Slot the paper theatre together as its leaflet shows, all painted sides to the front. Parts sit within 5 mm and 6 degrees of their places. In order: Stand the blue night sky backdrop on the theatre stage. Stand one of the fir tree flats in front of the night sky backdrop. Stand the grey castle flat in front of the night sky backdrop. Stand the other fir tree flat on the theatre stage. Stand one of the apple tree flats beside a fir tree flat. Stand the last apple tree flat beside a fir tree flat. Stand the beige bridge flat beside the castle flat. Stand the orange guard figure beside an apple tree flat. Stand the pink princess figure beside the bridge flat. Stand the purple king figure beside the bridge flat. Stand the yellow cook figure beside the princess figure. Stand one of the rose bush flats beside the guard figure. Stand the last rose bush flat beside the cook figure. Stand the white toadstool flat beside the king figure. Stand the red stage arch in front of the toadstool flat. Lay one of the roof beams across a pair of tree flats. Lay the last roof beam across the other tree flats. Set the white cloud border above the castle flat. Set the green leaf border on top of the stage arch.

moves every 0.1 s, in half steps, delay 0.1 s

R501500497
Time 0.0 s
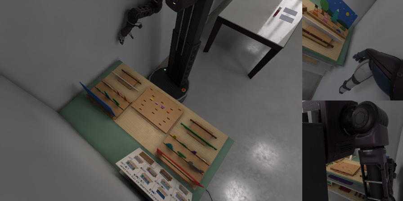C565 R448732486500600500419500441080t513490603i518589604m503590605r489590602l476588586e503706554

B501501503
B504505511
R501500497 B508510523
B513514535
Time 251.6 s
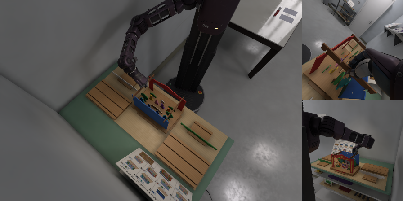C565 R484718378505600500585496447000t513533605i520546605m506544605r492536547l482535543e478667451

hold
hold
hold
R504498502
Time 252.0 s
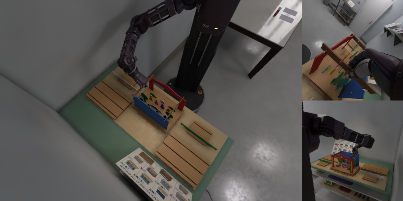C565 R484718378505600500585495447000t513533605i520546605m506544605r492536547l482535543e478667451

R506500506500502500500
R507500508
hold
R504502502502500499500
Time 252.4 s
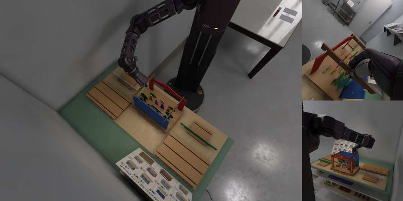C565 R485718379505600500584495446000t513533605i520546605m506544605r492536547l482535543e478666452

R503504501505500497500
R502508499507500496500e503496485
R501508497507500496500e502492483
R501506497506500494500e503494480
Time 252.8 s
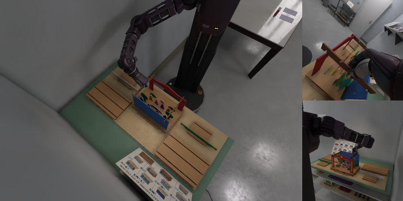C565 R484719378508600503584495446000t513533605i520545605m506544605r492536547l482535543e478666450

R502508499506500494500e505498484
R502506499507500496500e506498485
R502504499505500497500e504496486
R502502499503500498500e502494487
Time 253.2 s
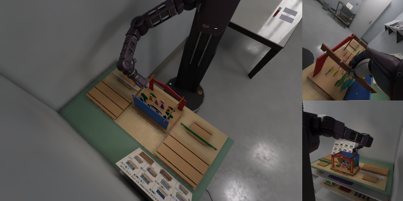C565 R484721378511599508584495446000t513533605i520545605m506544605r492536547l482535543e479665446

R499502498e501494490
R499500498e500496491
R499500498e499494494
R500500500498500501500e497494499
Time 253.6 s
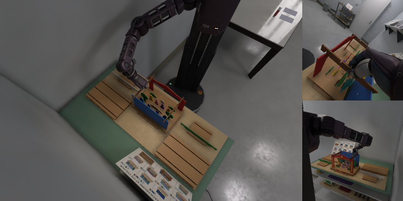C565 R484721378512599508584495446000t513533605i521546605m506544605r492536547l482535543e479665445

R503502501495500503500
R505506504492500507500
R506508506491500508500t501513495m498492496
R505508504492500507500
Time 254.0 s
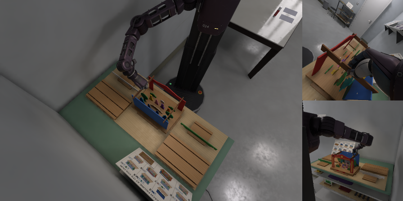C565 R484722378508600504584495446000t513533605i521545605m505544605r492536547l482535543e478664447

R503498501500500500500
R502498499502500499500i498495497m501494497
hold
hold
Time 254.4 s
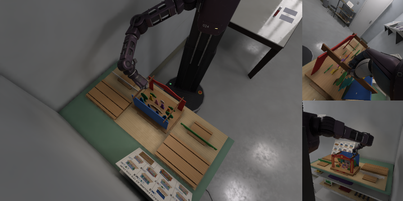C565 R484722377508600503584495446000t513533604i520546605m506544605r492536547l482535543e478664448

Ri499494498m499492497
hold
hold
R503494501498500501500
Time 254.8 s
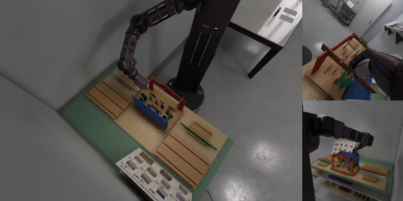C565 R484722378508600503584495446000t513533604i520545605m505544606r492536547l482535543e478664448

R501484502
R501478502
R503478501
R503484501
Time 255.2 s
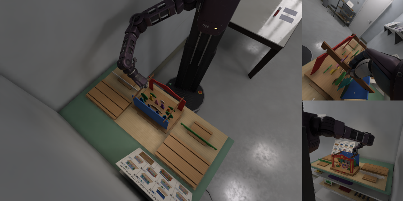C565 R484719378507600502584495446000t513533604i520545605m505544606r492536547l482535543e477662449

R503490501
hold
hold
hold
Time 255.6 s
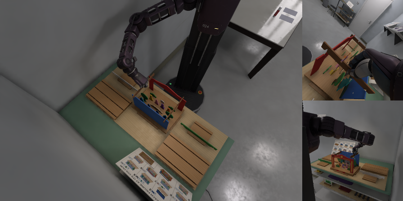C565 R484718378507600502584495446000t513533604i520545605m505544606r492536547l482535543e477662449

R506500506492500507500
R508500509487500510500
R508498509488500507500
hold
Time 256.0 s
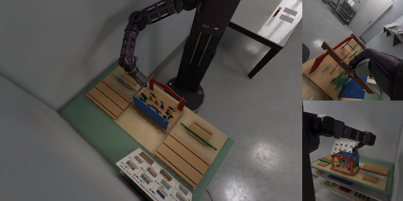C565 R484718379503600496584495446000t513533604i520545605m505544606r492536547l482535543e476662454

hold
hold
hold
R503500501t500513496i499495498m499492495
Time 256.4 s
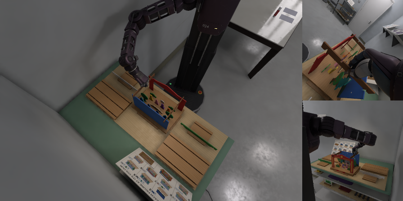C565 R484718379503600495584495446000t513533604i520545605m505544606r492536547l482535543e476662454

hold
hold
hold
hold
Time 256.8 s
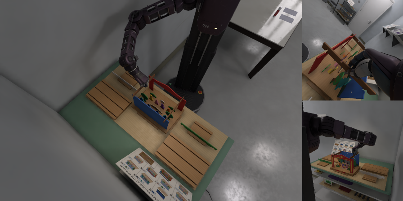C565 R484718379503600495584495446000t513532605i520545605m505543605r492536547l482535543e476662454

R503498498501500502500
R502498496505498502500
R502498495508496502500
hold
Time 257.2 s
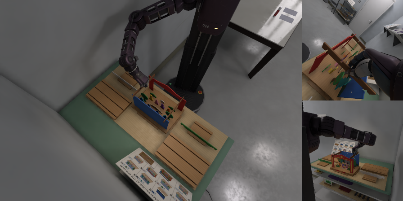C565 R484718378502600498585497447000t513532605i520545605m505543605r492536547l482535543e476662452

R502502499
R503506501
R503510501
R503510501
